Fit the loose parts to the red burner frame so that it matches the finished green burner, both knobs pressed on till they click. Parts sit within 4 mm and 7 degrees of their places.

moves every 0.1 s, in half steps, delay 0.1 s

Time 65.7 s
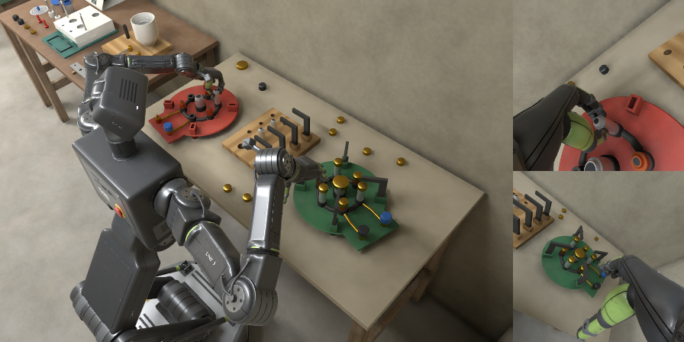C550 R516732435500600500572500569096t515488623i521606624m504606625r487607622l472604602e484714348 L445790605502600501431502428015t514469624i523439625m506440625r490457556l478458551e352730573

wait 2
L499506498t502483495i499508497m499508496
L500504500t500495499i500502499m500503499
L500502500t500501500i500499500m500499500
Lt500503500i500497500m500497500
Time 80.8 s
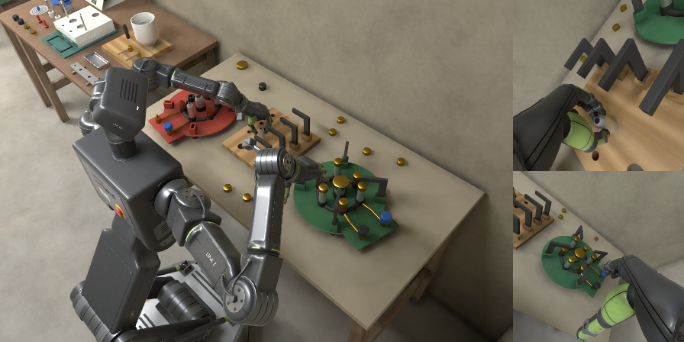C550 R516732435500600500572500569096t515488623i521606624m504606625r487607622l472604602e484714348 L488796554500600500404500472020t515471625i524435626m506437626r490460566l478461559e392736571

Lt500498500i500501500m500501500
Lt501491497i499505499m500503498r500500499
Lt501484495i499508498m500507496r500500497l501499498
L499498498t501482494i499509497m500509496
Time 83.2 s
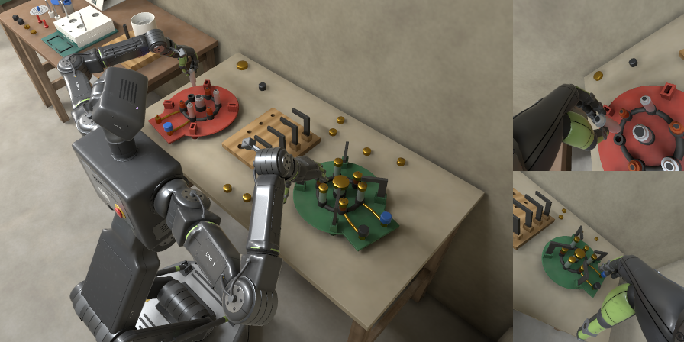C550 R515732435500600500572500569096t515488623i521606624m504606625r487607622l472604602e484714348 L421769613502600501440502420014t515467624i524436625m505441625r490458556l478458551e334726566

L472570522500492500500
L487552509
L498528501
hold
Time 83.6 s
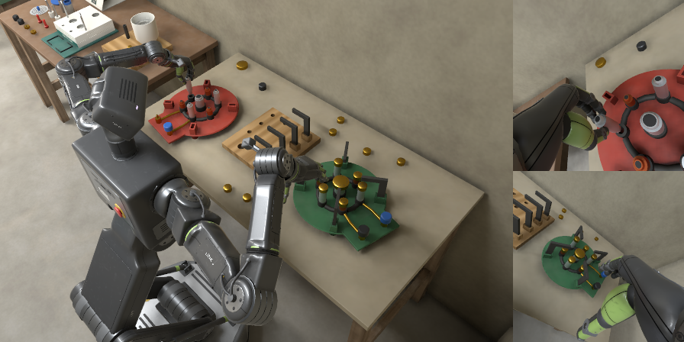C550 R515732435500600500572500569096t515488623i521606624m504606625r487607622l472604602e484714348 L415782618502600501444502417014t515467624i524436625m505441625r490458556l478458551e331728565

hold
Lt501477491i498514495m500510496r499499500
hold
hold
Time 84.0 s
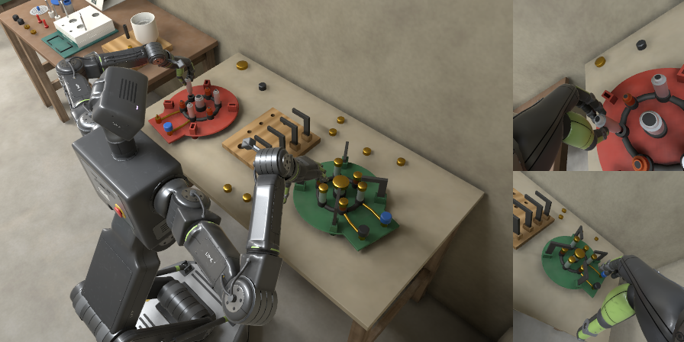C550 R515732435500600500572500569096t515488623i521606624m504606625r487607622l472604602e484714348 L416783618502600501444502417013t515467624i524436625m505441625r490458556l478458551e331728565

hold
L502500499
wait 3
L500502500
L499506498502500499500
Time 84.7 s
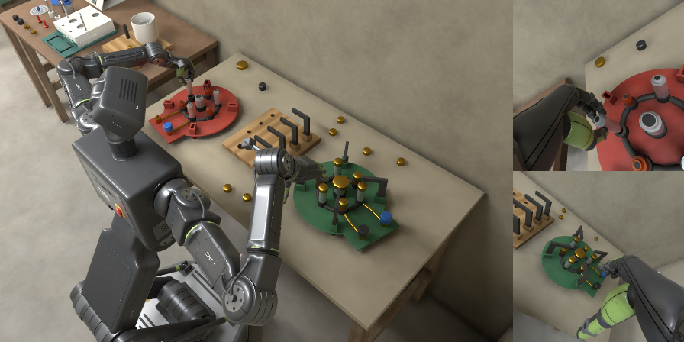C550 R515732435500600500572500569096t515488623i521606624m504606625r487607622l472604602e484714348 L416782618502600501444502417013t514467624i524436625m505441625r490457556l478458551e331728565

L499508498
L499508498
L499508498
L499510498
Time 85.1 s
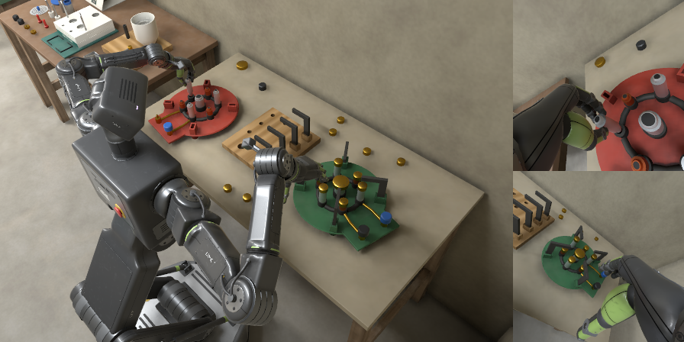C550 R515732435500600500572500569096t515488623i521606624m504606625r487607622l472604602e484714348 L416784618503600502444503417013t514467624i524436625m505441625r490457556l478458551e331729565

L500512500
L500512500
L500512500
L500512500
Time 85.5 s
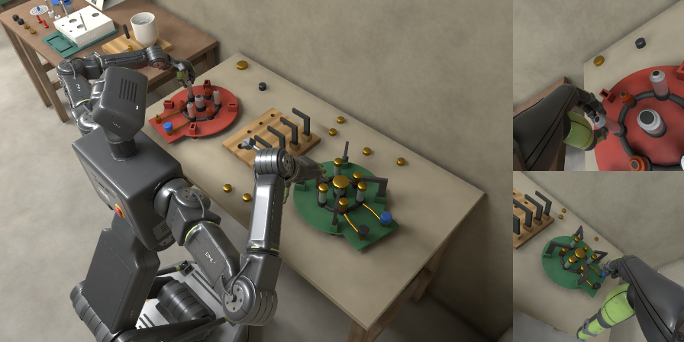C550 R515732435500600500572500569096t515488623i521606624m504606625r487607622l472604602e484714348 L416786618502600502444503417013t514467624i524436625m505441625r490457556l478458551e331729565

L500512500
L500512500
L500512500
L499512498t503477491i497514495m500510495
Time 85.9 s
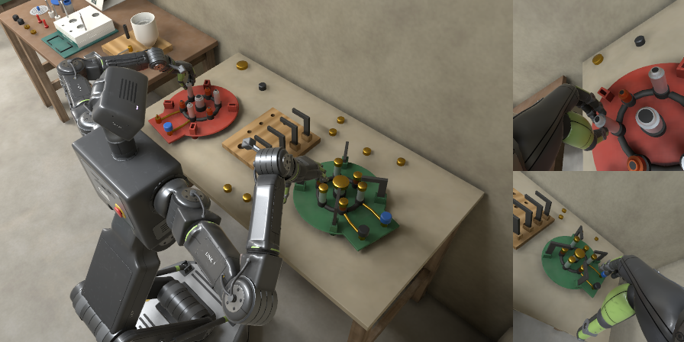C550 R515732435500600500572500569096t515488623i521606624m504606625r487607622l472604602e484714348 L416788618502600502444503417013t514467624i524436625m505441625r490457556l478458551e331729565

L499512498
hold
hold
L500506500t503478492m500509496
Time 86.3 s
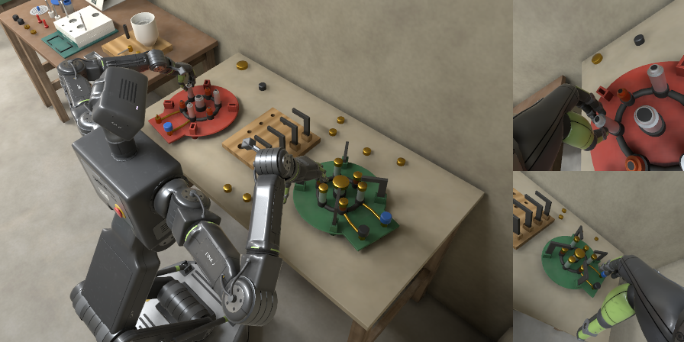C550 R515732435500600500572500569096t515488623i521606624m504606625r487607622l472604602e484714348 L416790617503600502444503417013t515467624i524436625m505441625r490457556l478458551e331730565

Lt501489497i499507498m500504498
L500504500t500501500i500499500m500499500
L500502500t500502500i500497500m500498500
Lt500504500i500496500m500496500
Lt500507500i500494500m500491500r500501502l500501502
Li500496500m501491500r501503504l500501503
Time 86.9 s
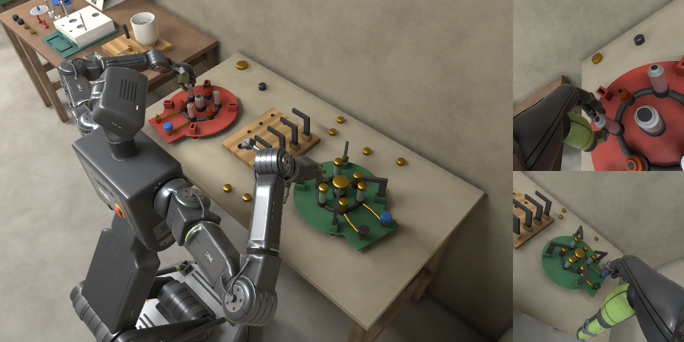C550 R515732435500600500572500569096t515488623i521606624m504606625r487607622l472604602e484714348 L416790618503600502444503417019t514470624i524433625m505438625r490457556l478458551e331730565

Li500499500m501495500r500502506l500501503
Lt501501500i500501500r500501504l501502505
Ll501501503
Li500501500r500500502l500500503
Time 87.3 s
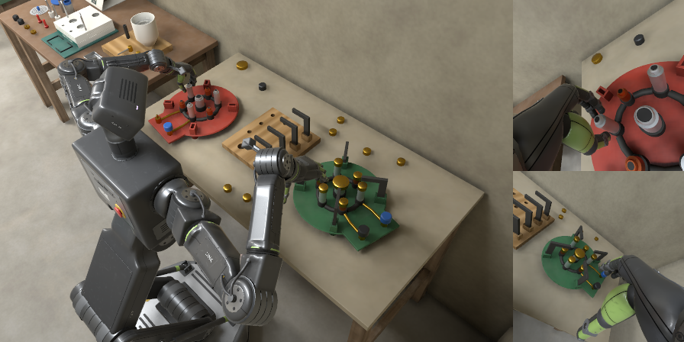C550 R515732435500600500572500569096t515488623i521606624m504606625r487607622l472604602e484714348 L416790618503600502444503417030t515476624i524430625m506430625r490460562l478460555e331730565

L500488500r500500502l500500502
L500462500r500500502
L499446498r500500502
L499446498r500500502l501500501
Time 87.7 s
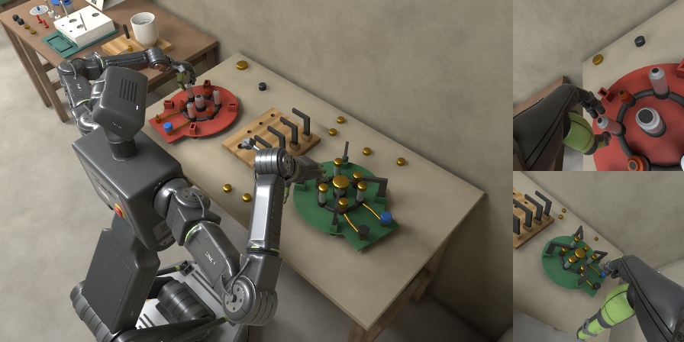C550 R516732435500600500572500569096t515488623i521606624m504606625r487607622l472604602e484714348 L416786618503600502444503417030t515476624i524431625m506430625r490460564l478460558e331729565

L500462500
hold
Ll500501501
L500502500
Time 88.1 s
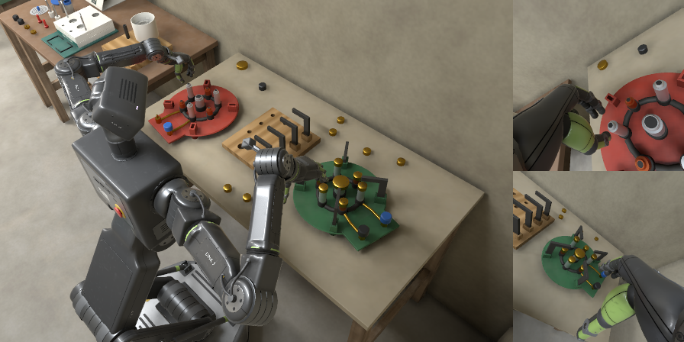C550 R515732435500600500572500569096t515488623i521606624m504606625r487607622l472604602e484714348 L416778617503600502444503417030t515476624i524431625m506430625r490460566l479460559e330728565

hold
B501503496
B504513484
B508527467
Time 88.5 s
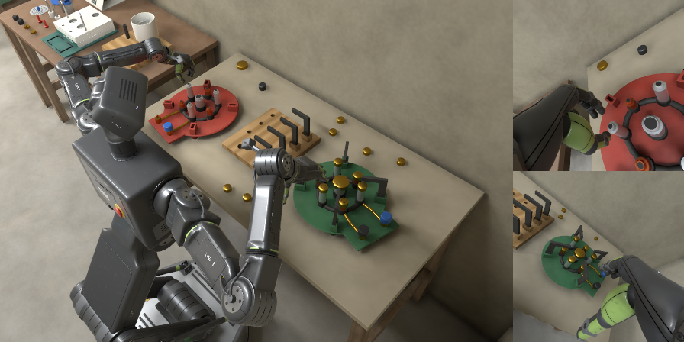C550 R515732434500600500573500568096t515488623i521606624m504606625r487607622l472604602e483714348 L417777618502600502443503418030t515476624i524431625m506430625r490460566l478461560e331728565

B512540452
B515549442
B517553436
B518553435
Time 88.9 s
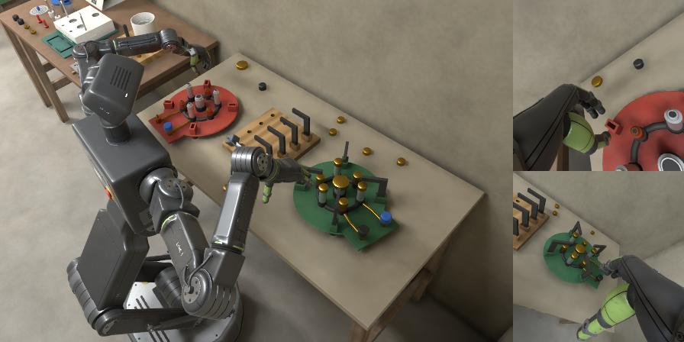C550 R503732435500600500582500557096t515488623i521606624m504606625r487607622l472604602e463714353 L434778631503600501432503427030t515476624i524431625m506430625r490460566l478461560e339728588

B517549439
B514541449
B509530462
B505516479
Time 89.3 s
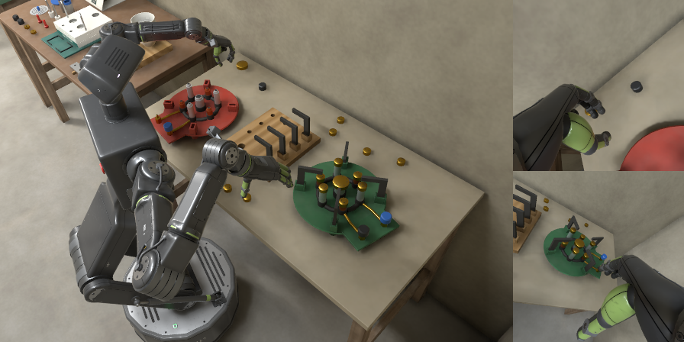C550 R492732437500600500591500542096t515488623i521606624m504606625r487607622l472604602e436714363 L456778642503600500420503440030t515476624i524431625m506430625r490460566l478461560e357728617

hold
hold
hold
hold
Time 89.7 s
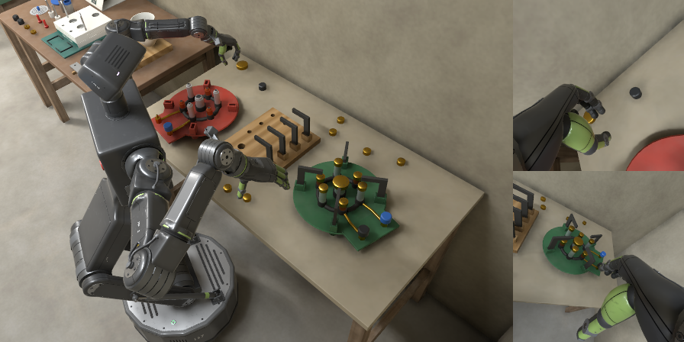C550 R491732436500600500592500540096t515488623i521606624m504606625r487607622l472604602e431714366 L460777642503600501419503442030t515476624i524431625m506430625r490460566l478461560e361728622

hold
hold
hold
L506490518500492500500t500506500i500493500m500494500
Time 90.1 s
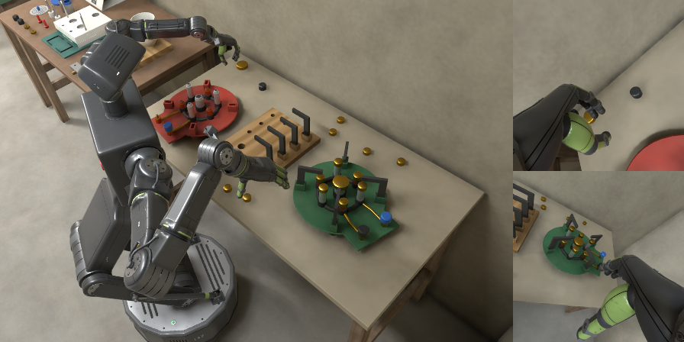C550 R490732436500600500592500540096t515488623i521606624m504606625r487607622l472604602e431714366 L459778642503600501419503441030t515476624i524431625m506430625r490460566l478461560e361728622

L510484542500484500500t500515500i500485500m500485500
L519504575498472501500
L526534602500460503500m500492500
L528560612500456503500
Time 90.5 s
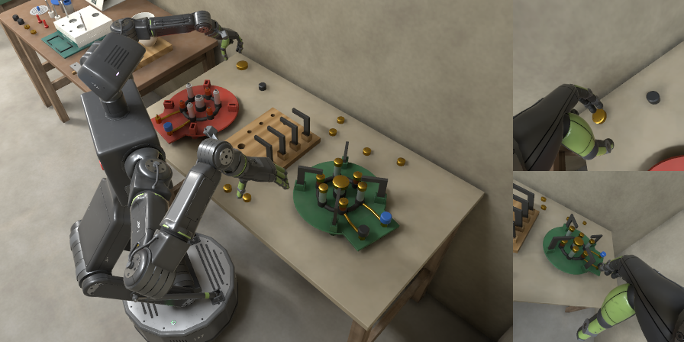C550 R490732436500600500592500540096t515488623i521606624m504606625r487607622l472604602e431714366 L462777654502600500429502429057t515489624i524417625m506417625r490460566l478461560e366728622

L526574609500458503500
L521580595501462502500
L517580576501468502500
L510568549503480500500
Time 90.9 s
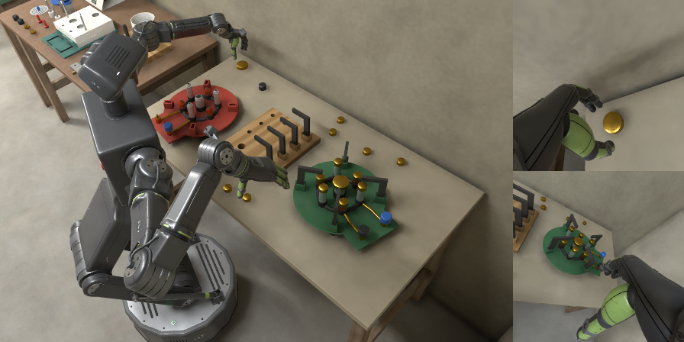C550 R490732436500600500592500540096t515488623i521606624m504606625r487607622l472604602e431714366 L468793676500600499453499412060t515491624i524416625m506416625r490460566l478461560e385732622

L505552528503490500500e541518488
L501528512
L502508503502498499500
L500502500
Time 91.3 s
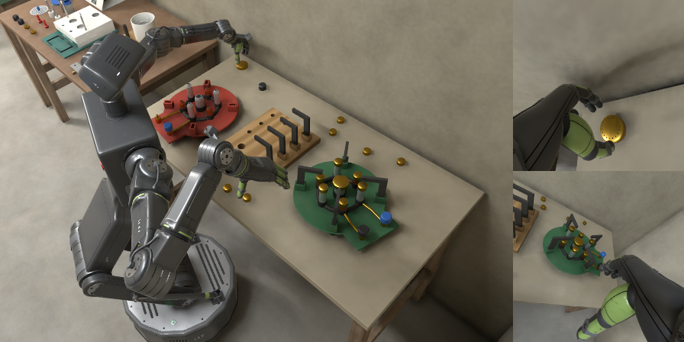C550 R490732436500600500592500540096t515488623i521606624m504606625r487607622l472604602e431714366 L469801681500600500459500409060t515491624i524416625m506416625r490460566l478461560e395737619

hold
L497504500
L496516498
L493528497
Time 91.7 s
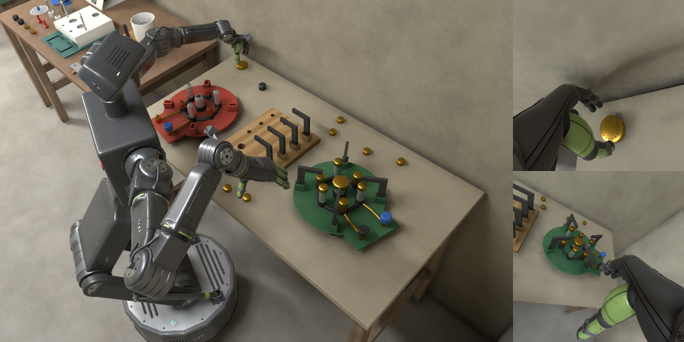C550 R490732436500600500592500540096t515488623i521606624m504606625r487607622l472604602e431714366 L469802681500600500459500409060t515491624i524416625m506416625r490460566l478461560e395737619

L494536499
L497538500t500494500i500505500m500505500
L500534500
L500530500t500494500i500505500m500505500
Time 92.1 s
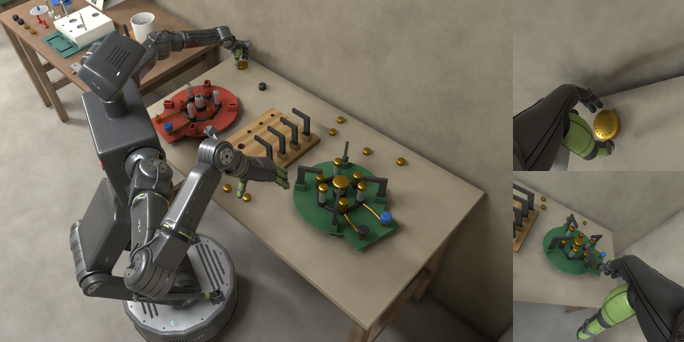C550 R490732436500600500592500540096t515488623i521606624m504606625r487607622l472604602e431714366 L468809681500600500459500409054t515488624i524419625m506418625r490460566l478461560e396740619

L500518500t500496500i500505500m500505500
L499508498t500501500i500499500m500505500
Lt500492499i500504499m500503499r500500499l500500499
Lt501481497i499508499m500507498r500500497l501500497
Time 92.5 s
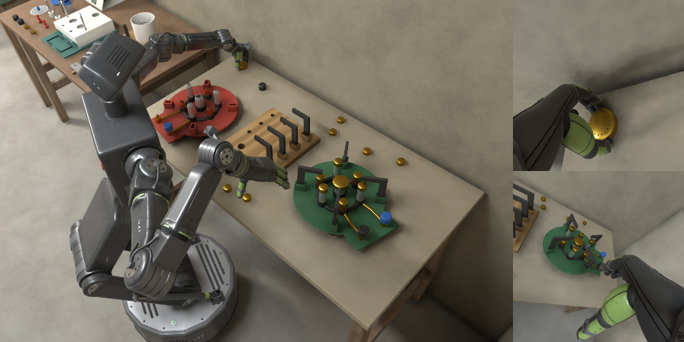C550 R490732436500600500592500540096t515488623i521606624m504606625r487607622l472604602e431714366 L469812681500600500459500409050t515487624i524421625m506422625r490460566l478461560e397742618

Lt502473494i499513498m500510497
Lt502474495r500500497l501499497
L500498500t502474494i499514498m500513497r500500497l501499497
L500478500
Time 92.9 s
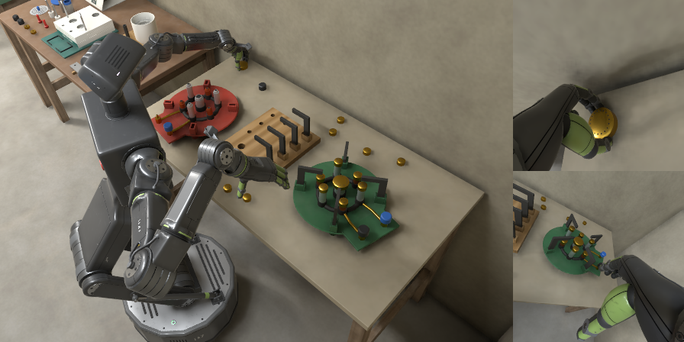C550 R490732436500600500592500540096t515488623i521606624m504606625r487607622l472604602e431714366 L468812681500600500459500409046t515484624i524422625m506422625r490460562l479461556e397742618

L498454497500504500500r500500497l500500498
L487436475500516500500
L473430448500532500500r500499497l500500498
L458432424500548500500e385458518
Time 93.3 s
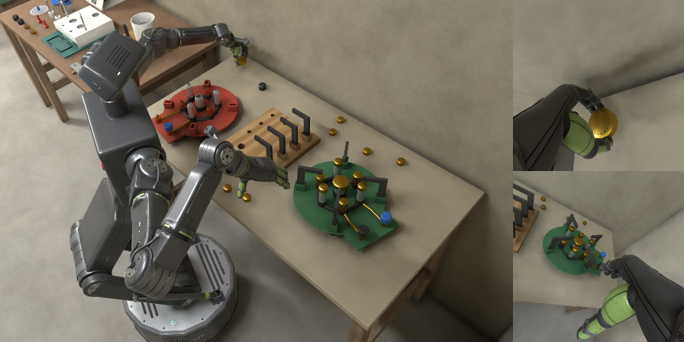C550 R491732436500600500592500540096t515488623i521606624m504606625r487607622l472604602e431714366 L467802677499600500452500412046t515484624i524422625m507422625r490460559l479460554e391738620

L453438409499558498500
L450448401497564500500t502475495r500499498l500499499
L448456399498566501500
L450458398500564500500
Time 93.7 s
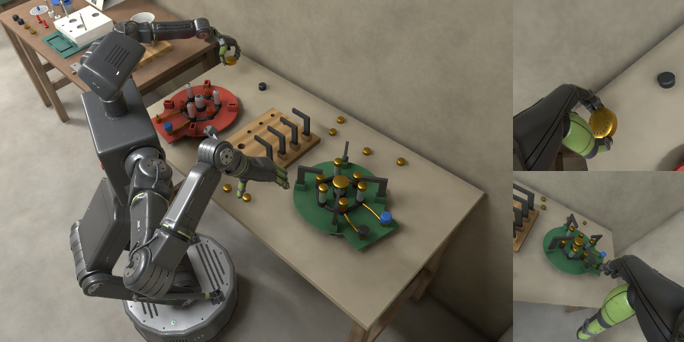C550 R490732436500600500592500540096t515488623i521606624m504606625r487607622l472604602e431713366 L456790658500600501420500440045t515483624i525423625m507423625r490459557l479460552e367731622

L450460398498564501500i498513498r499498499l500499499
L450462401498564501500
L450462401497566500500
L451462400497566500500
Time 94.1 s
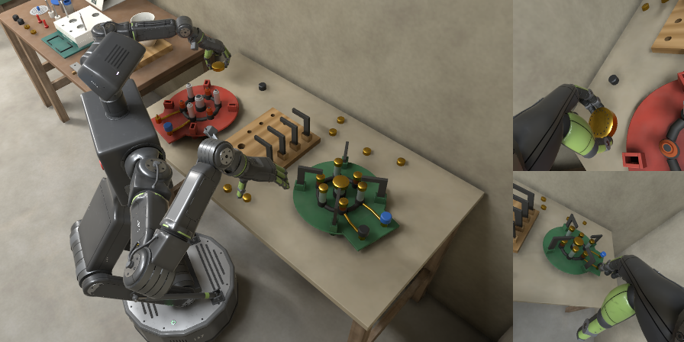C550 R490732436500600500592500540096t515488623i521606624m504606625r487607622l472604602e431713366 L445781637500600501401500483045t515483624i524423625m507423625r490457556l478458551e349728619

L451466400498564501500
L452478401498562501500
L454492407498560501500e468504486
L459516418498554501500e476506490
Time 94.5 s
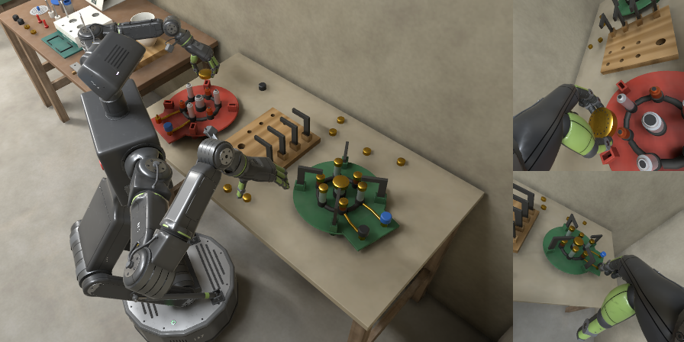C550 R490732436500600500592500540096t515488623i521606624m504606625r487607622l472604602e431713366 L434775617500600501404500529045t515483624i524423625m507423625r490457556l478458551e338727614

L467538433498544501500e487504495
L479544456498530501500e493500497
L488540476498516501500e500500500
L495524489e501500502
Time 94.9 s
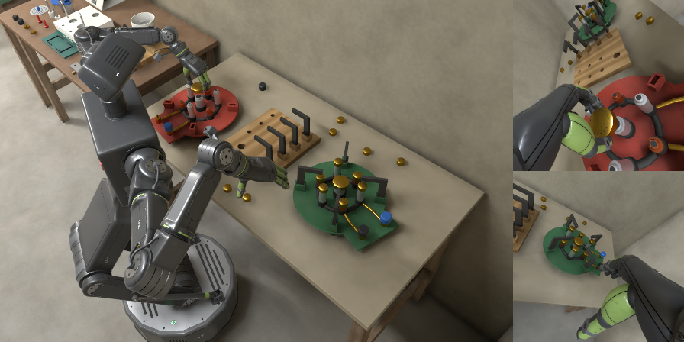C550 R490732436500600500592500540096t515488623i521606624m504606625r487607622l472604602e431714366 L427782605500600501416500554045t515483624i524423625m507423625r490457556l478458551e334728613

L499508496497502500500e501500502
Le501500502
L500500500500500500500
hold
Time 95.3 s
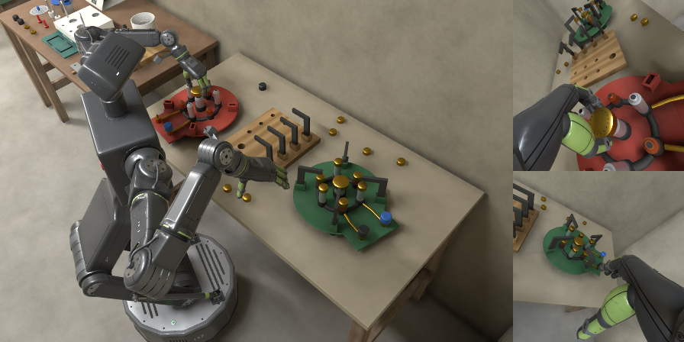C550 R490732436500600500592500540096t515488623i521606624m504606625r487607622l472604602e431714366 L427784604500600500417500556045t515483624i524423625m507423625r490457556l478458551e334728613

hold
L500502500
L500506500
L500510500500500497500
L502512499
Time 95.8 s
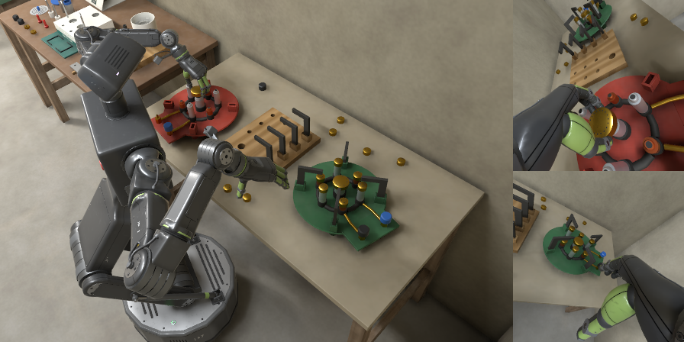C550 R490732436500600500592500540096t515488623i521606624m504606625r487607622l472604602e431714366 L427784604500600500417500556045t515483624i524423625m507423625r490457556l478458551e334728613

L500514497
L500514500
L500512500502500499500
L500512500
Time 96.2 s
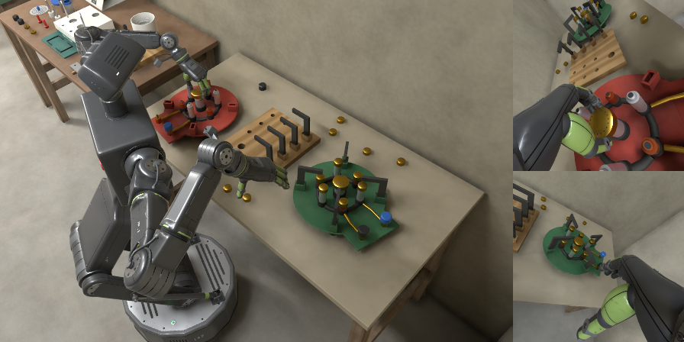C550 R490732436500600500592500540096t515488623i521606624m504606625r487607622l472604602e431714366 L427787603501600500417501556045t515483624i524423625m507423625r490457556l478458551e334728612

L500512500
L500512500
L500512500
L500512500
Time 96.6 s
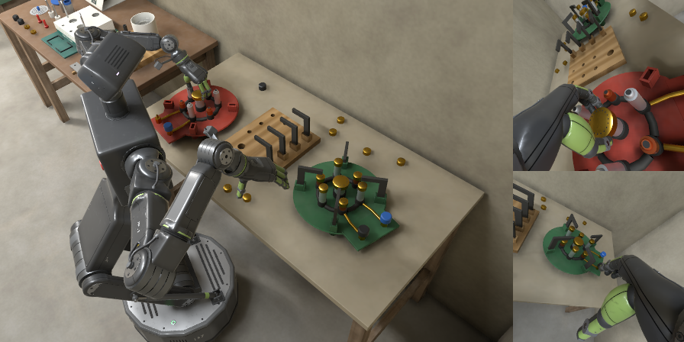C550 R490732436500600500592500540096t515488623i521606624m504606625r487607622l472604602e431714366 L427789603502600501417501556045t515483624i524423625m507423625r490457556l478458551e334728612

L502512499
L500510500
L500508500
hold
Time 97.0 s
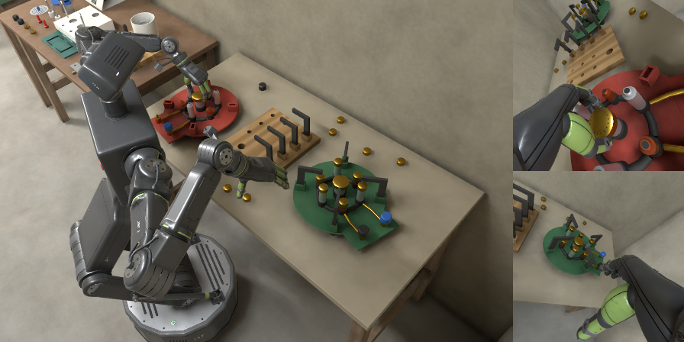C550 R490732436500600500592500540096t515488623i521606624m504606625r487607622l472604602e431714366 L427791603502600501417501556045t515483624i524423625m507423625r490457556l478458551e335728613

hold
Lt502476494m499511497
L500504500t501488498i499506499m500506499
L500502500t500501500i500499500m501500500
L500500500t500502500i500498500m500498500
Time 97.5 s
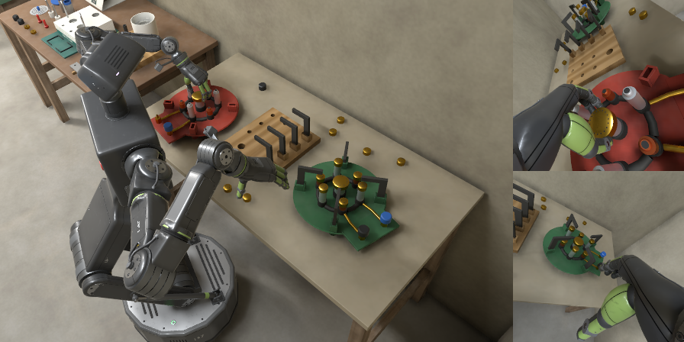C550 R490732436500600500592500540096t515488623i521606624m504606625r487607622l472604602e431714366 L427790603502600501417501556046t516484624i524423625m506423625r490457556l478458551e335728613

Lt500504500i500496500m500496500
Lt500507500i500492500m500492500r500502502l500501502
Lt500507500r500501504l500501503
Lt500504500i500497500m500497500r501503504l501503504
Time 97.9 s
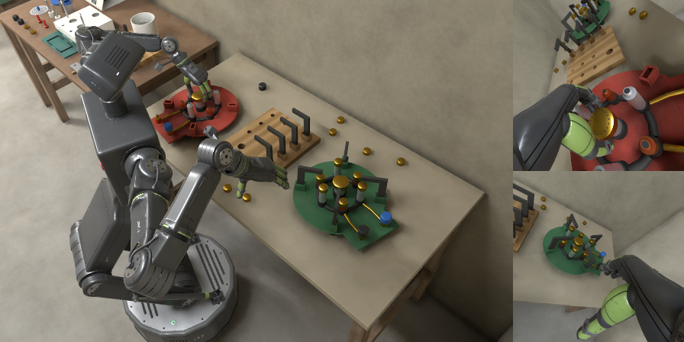C550 R490732436500600500592500540096t515488623i521606624m504606625r487607622l472604602e431714366 L427790603502600501417501556059t516490624i524416625m507416625r490458557l478459552e335728613

Lt499500500r500501506l501501505
L500498500r500500504
L500478500t500499500r500500504l500500503
L501454502t500493500i500506500m500506500r500500503l501500503
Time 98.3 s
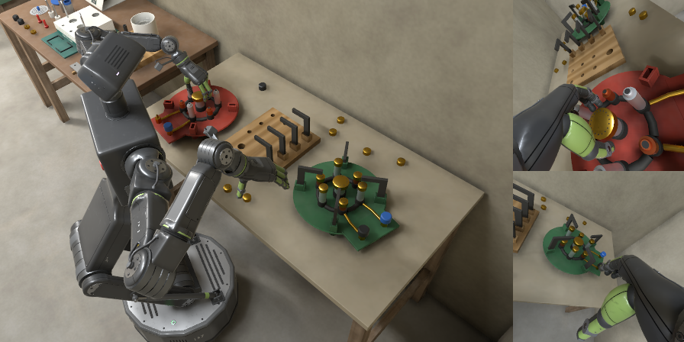C550 R490732436500600500592500540096t515488623i521606624m504606625r487607622l472604602e431714366 L427789603502600501417501556061t515492624i524415625m507415625r490459563l478460557e335728613

L512438506500496500500t500497500i500502500m500501500
L525436514498488501500t500489500i499505500m500504500r500500499l501500500
L550444529498476501500t500496500i500505500m500505500r500500501l500501500
L574458543500466500500t500496500i500505500m500505500r500500501l500501500
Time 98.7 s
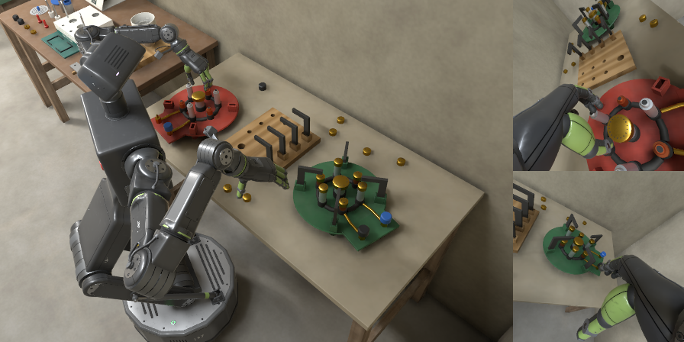C550 R490732436500600500592500540096t515488623i521606624m504606625r487607622l472604602e431714366 L431776605502600501414501550050t515484624i524419625m507419625r490460565l479461559e335728613

L593486555500458500500t500497500i500505500m500505500l500500501
L602512560498452501500t500498500i500502500m500501500l500499500
L604532561500450500500t501487498i499506499m500506499r500500498l500499498
Re500500500 L604544561500450500500t500496500i500502500m500502500r500500499l500500499e591502521
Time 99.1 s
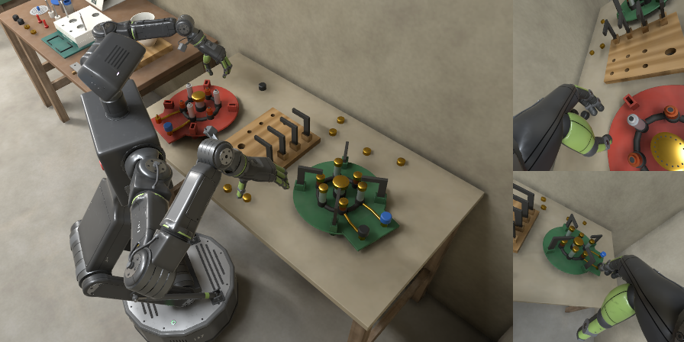C550 R490732436500600500592500540096t515488623i521606624m504606625r487607622l472604602e431714366 L451774617500600500402500520041t515480624i524425625m506424625r490460566l479461560e350728619

L602550560500452500500t501489498i499507499m500506499r500500498l500500498
L602548560502452499500t499506501i500499501m500499501r500500501l500500501
L598556558502452499500
L594560556502454499500
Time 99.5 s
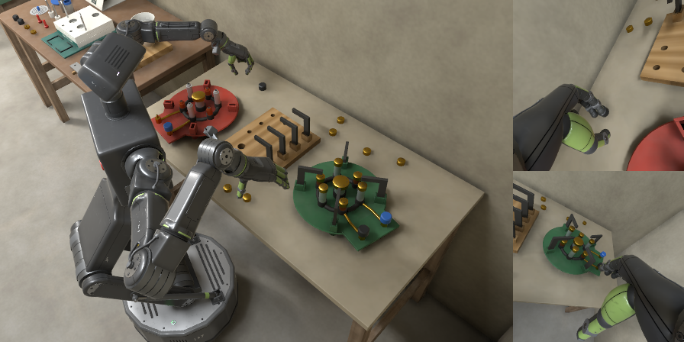C550 R490732436500600500592500540096t515488623i521606624m504606625r487607622l472604602e431714366 L473784629500600499401500485031t515475624i523428625m506428625r490460565l478461559e371730623

L581564548502462499500
L565564540503470500500e583520485
L541556527503478500500e557514487
L520544515503488498500
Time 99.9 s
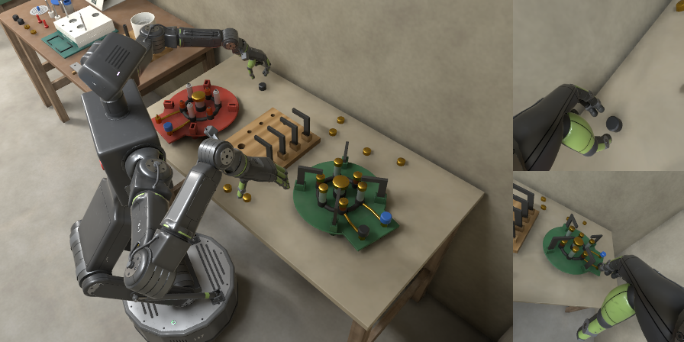C550 R490732436500600500592500540096t515488623i521606624m504606625r487607622l472604602e431714366 L490796638499600499409499459038t515480624i523427626m507426625r490460566l478461559e391734620

L506528505
L501512502502498499500
hold
hold
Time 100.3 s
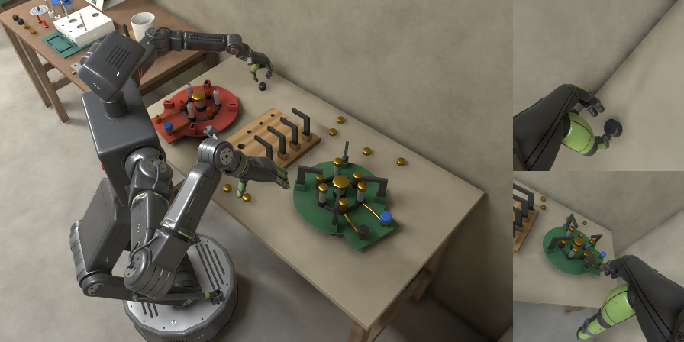C550 R490732436500600500592500540096t515488623i521606624m504606625r487607622l472604602e431714366 L491801640500600500410500456038t515480624i523427626m507426625r490460566l478461559e395736619

hold
hold
L498502501
hold
hold
L497502500
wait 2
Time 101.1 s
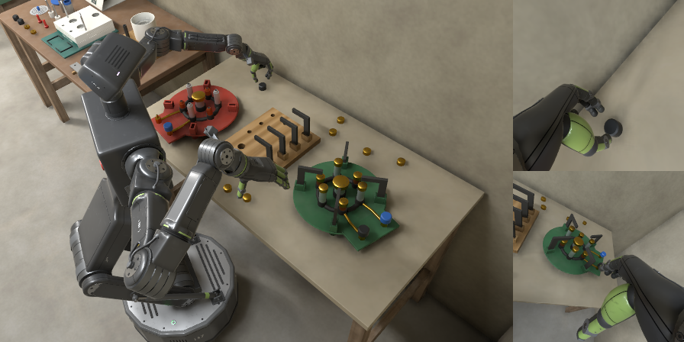C550 R490732436500600500592500540096t515488623i521606624m504606625r487607622l472604602e431714366 L491801640500600500410500456038t515480624i523427626m507426625r490460566l478461559e395736619

L499514498
L497528500
L497536500
L498536501t500494500i500506500m500505500
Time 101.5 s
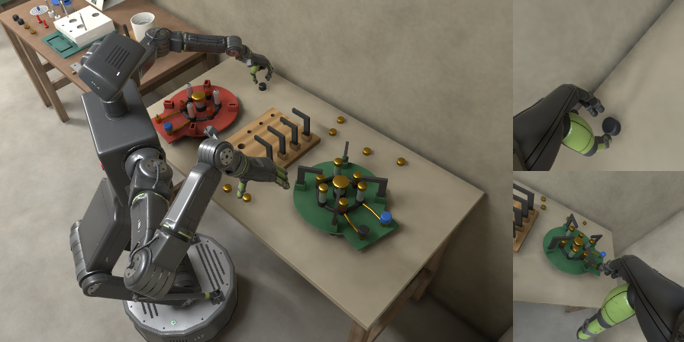C550 R490732436500600500592500540096t515488623i521606624m504606625r487607622l472604602e431714366 L491804640500600500410500456038t515480624i523427626m507426625r490460566l478461559e395737619

L498534501
L500528500t500494500i500506500m500505500
L499518498t501500500i500502500m500505500
Lt501500500m500505500
